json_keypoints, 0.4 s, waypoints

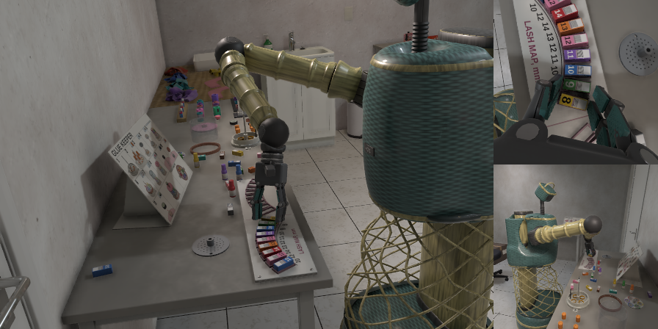R 544 78 839, 23 34 -91, 82 -57 -1, 56. Base. Camera 790 1151 1449, -17 -91 -38, -97 22 -9
{"arm": {"points": [517.0, 36.9, 948.7, 513.0, 99.2, 839.5, 575.2, 56.0, 838.8]}, "base": [0.0, 0.0, 0.000]}

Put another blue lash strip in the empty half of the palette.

{"arm": {"points": [525.8, 38.8, 965.1, 520.2, 102.7, 855.8, 587.1, 55.9, 855.5]}, "base": [-0.1, 0.0, 0.001]}
